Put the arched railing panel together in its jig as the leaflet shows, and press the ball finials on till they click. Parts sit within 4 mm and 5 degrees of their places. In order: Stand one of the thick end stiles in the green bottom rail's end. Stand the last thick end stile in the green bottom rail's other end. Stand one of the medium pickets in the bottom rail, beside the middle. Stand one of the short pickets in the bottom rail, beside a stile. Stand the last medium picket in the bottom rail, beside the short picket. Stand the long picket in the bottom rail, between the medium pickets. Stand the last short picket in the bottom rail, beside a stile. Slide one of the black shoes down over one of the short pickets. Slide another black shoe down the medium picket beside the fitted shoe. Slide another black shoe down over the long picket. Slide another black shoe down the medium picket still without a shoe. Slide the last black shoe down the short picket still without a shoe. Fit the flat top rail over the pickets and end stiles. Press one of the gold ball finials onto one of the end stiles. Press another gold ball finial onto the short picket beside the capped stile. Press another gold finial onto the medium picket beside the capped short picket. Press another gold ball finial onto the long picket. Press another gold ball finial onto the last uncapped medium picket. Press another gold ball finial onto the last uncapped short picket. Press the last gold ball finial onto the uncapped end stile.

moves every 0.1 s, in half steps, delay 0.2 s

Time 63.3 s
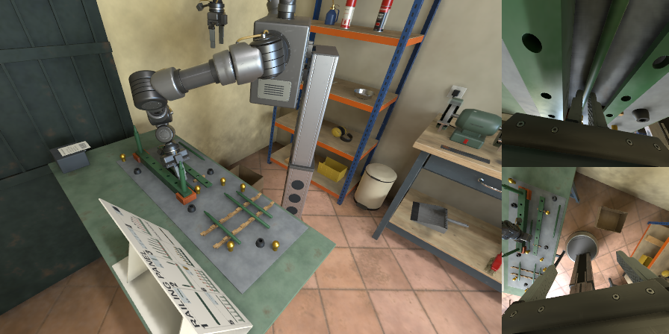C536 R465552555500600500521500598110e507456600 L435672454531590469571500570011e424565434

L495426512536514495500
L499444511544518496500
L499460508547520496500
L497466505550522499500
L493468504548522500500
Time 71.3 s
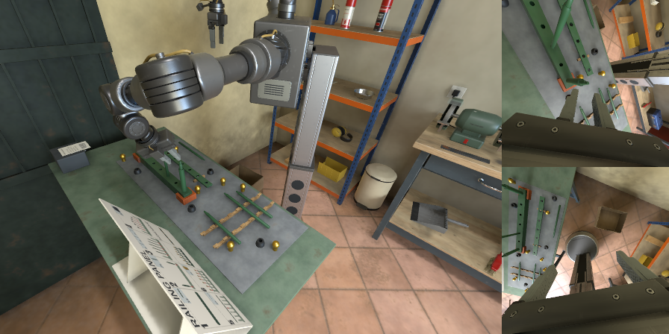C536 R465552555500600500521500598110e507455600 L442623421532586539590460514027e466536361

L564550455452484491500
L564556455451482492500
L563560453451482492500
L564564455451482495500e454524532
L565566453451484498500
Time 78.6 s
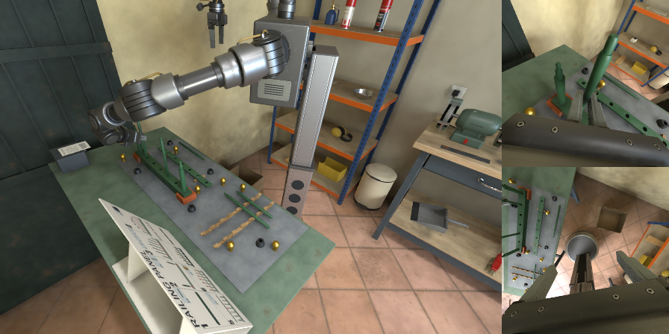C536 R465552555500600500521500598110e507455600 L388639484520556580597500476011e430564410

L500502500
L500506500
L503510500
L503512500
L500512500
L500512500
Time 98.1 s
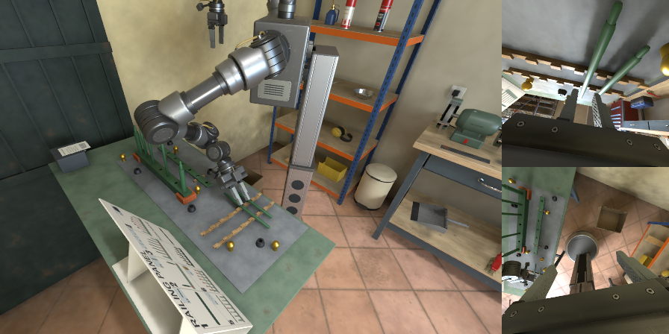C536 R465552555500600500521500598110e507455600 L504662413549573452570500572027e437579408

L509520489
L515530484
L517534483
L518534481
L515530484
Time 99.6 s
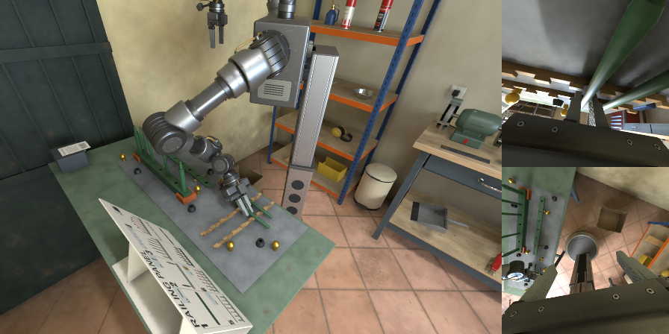C536 R465552555500600500521500598110e507455600 L509672407549573452570500571011e442586405

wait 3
L498480504
L492458509502500499500
L476436524510504496500
L461426540522510492500e467430492
L442426556535518488500
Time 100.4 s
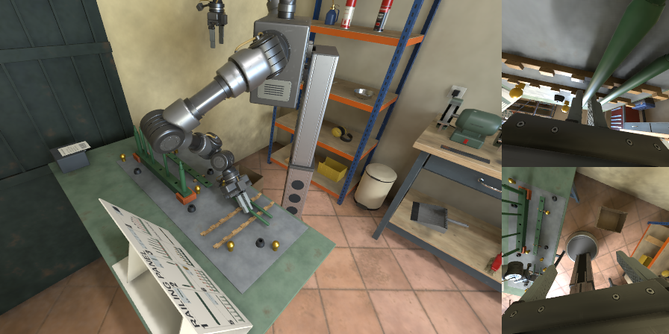C536 R465552555500600500521500598110e507455600 L508667408549573453570499571011e441584404

L432432568543522486500
L426438573549526483500
L424440574553528485500
L423442576555528487500
L424444577556528491500
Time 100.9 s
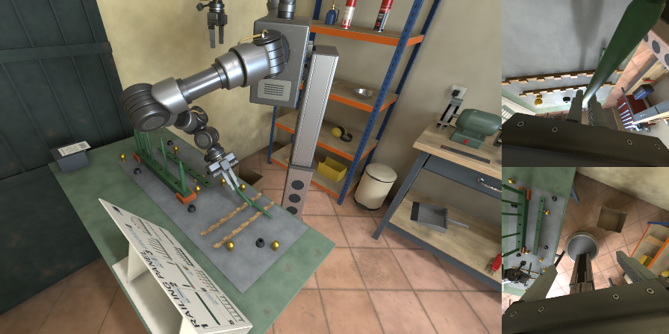C536 R465552555500600500521500598110e507455600 L493651423551580470579470553011e434565400

L424446577554530492500e500434479
L424446577554530495500e503444482
L421446577556530497500e504448483
L423448576555530499500e504460486
L421448574555530502500e505464490
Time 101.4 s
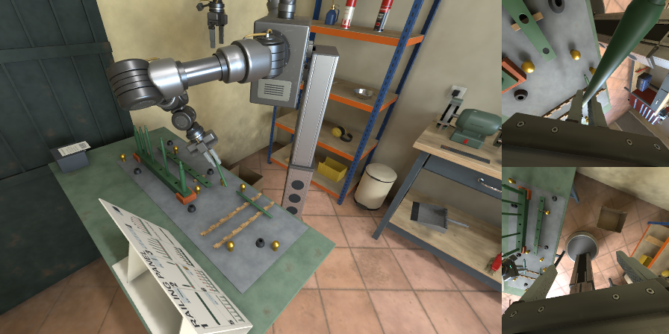C536 R465552555500600500521500598110e507455600 L474637442552585496585448512011e434548393

L423448573555530505500e500470494
L420448573556530507500
L419452571555530508500
L413454568555528511500
L411458565556528512500
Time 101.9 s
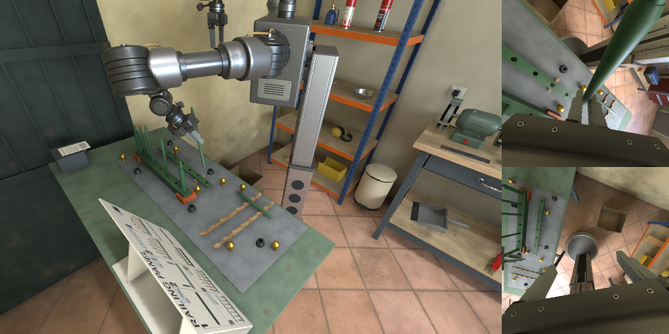C536 R465552555500600500521500598110e507455600 L455625460552582522583456467011e435539391

L407462558556526515500
L400472547554524516500e486494518
L398494523546520516500
L398520496536516514500
L412546466521508508500
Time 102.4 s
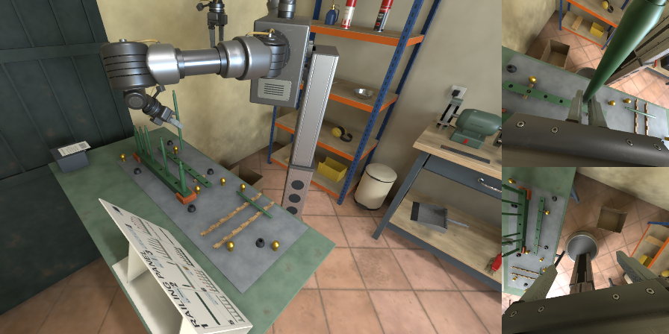C536 R465552555500600500521500598110e507455600 L432616474551573546575488435011e433538394

L427564447
L444570442
L458566452
L476556473
L492544488
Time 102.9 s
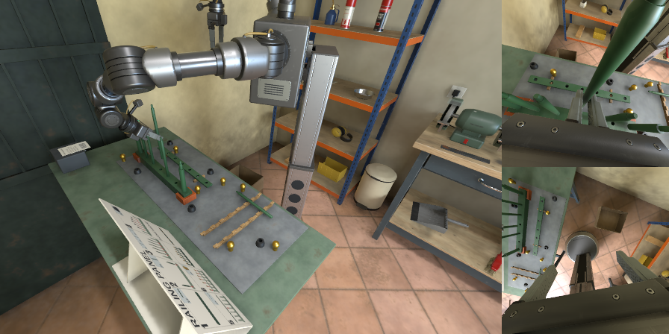C536 R465552555500600500521500598110e507455600 L413628464550568553572500431011e429542402

L502526499
hold
L502500499500500500500
hold
hold
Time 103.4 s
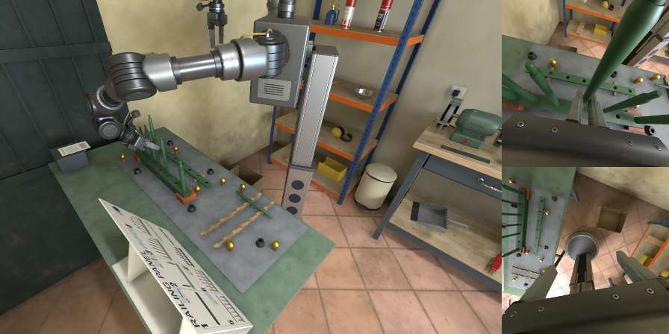C536 R465552555500600500521500598110e507455600 L411636462550569552572500431011e428547407

L501502502
L501506502
L501510502
L502510499
L502512499
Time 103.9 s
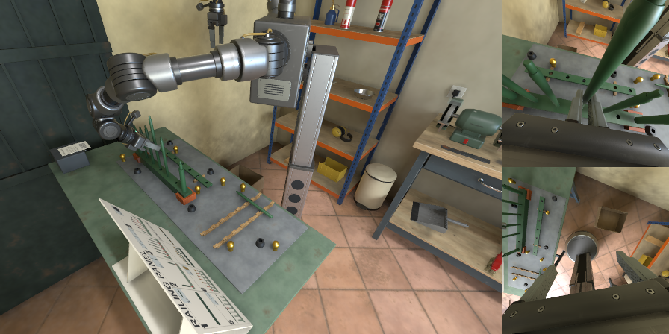C536 R465552555500600500521500598110e507455600 L411637462550569552572500431011e427548407

L500512500
L500512500
L500510500
L500512500
L500512500
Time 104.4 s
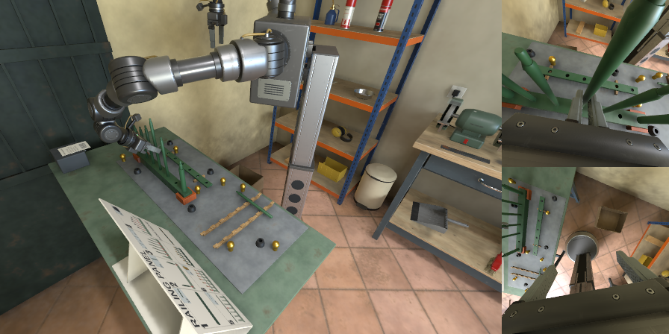C536 R465552555500600500521500598110e507455600 L411640462550569552572500431011e427550408

L500512500
L502510499
L502512499
L500512500
L500512500
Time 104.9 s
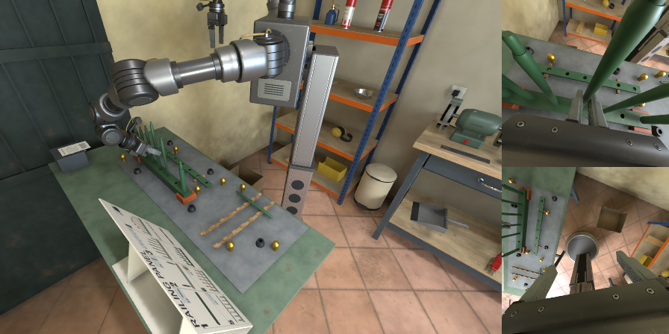C536 R465552555500600500521500598110e507455600 L411643462550569552572500431011e427552409

L500510500
L500510500
L500512500
L500512500
L500512500
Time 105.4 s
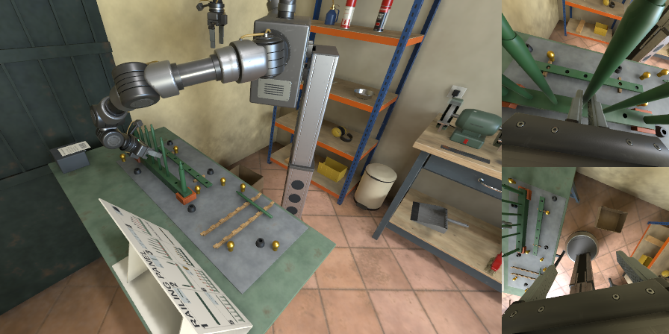C536 R465552555500600500521500598110e507455600 L411646462550569552572500431011e427554410

L500510500
L500512500
hold
L500498500
hold
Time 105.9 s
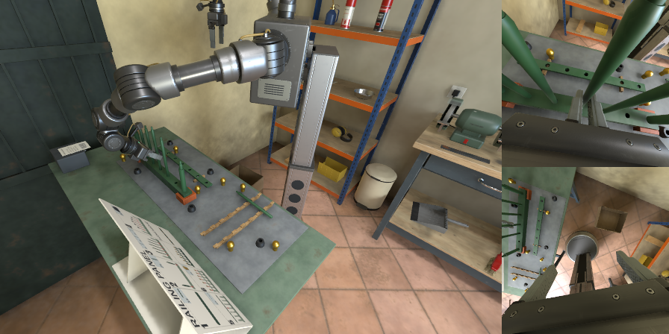C536 R465552555500600500521500598110e507455600 L411648462550569552572500431011e427556412

hold
hold
hold
hold
L500500500500500500513
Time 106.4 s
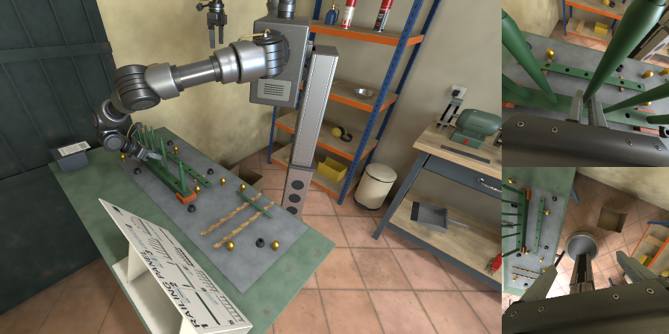C536 R465552555500600500521500598110e507455600 L411648462551569552572500431011e427556412

L500500500
hold
hold
L502498499
L492488491
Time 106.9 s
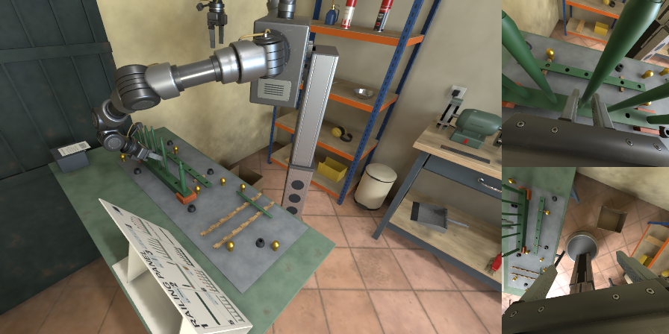C536 R465552555500600500521500598110e507455600 L411648462550569552572500431024e427556412

L482472479
L472446471500504503500
L470424468500508506500
L476402473498514510500
L486392481498518513500
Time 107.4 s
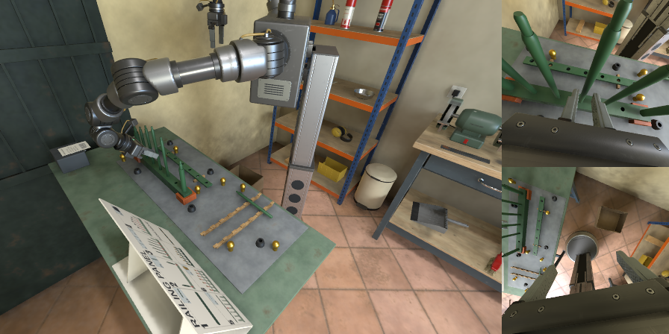C536 R465552555500600500521500598110e507455600 L407641458550569552571501430024e426552411

L492384488498524515500
L498384491498526515500e504408499
L509386492496530517500e510416499
L525392489495536518500
L554422482495544518500
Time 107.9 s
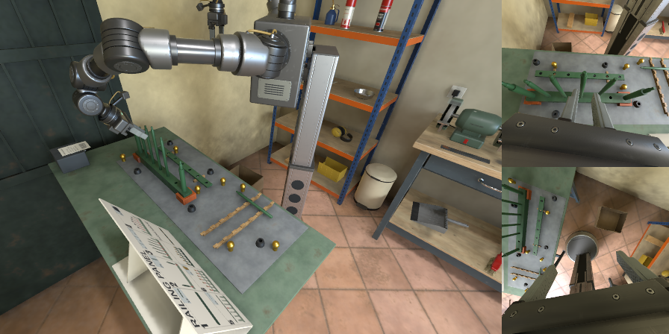C536 R465552555500600500521500598110e507455600 L404615454549576542558507419024e426530409

L583454473493550519503
L604492467493550517500
L611518466493548514500
L610538468495544510500
L604548470495540507500
